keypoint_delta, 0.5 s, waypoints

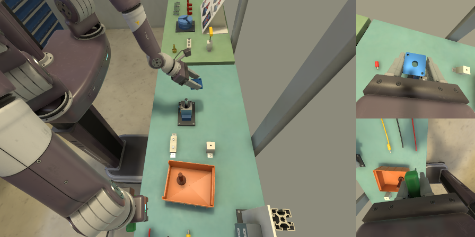R -142 508 25, 0 100 0, -100 0 -10, 24. L 52 575 559, 74 67 6, 6 2 -100, 55. Base. Camera 1602, -5 85 53, 100 6 0

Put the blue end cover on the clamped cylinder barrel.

R500500500476499498523499503 L452512449493501491507501471 B500500500
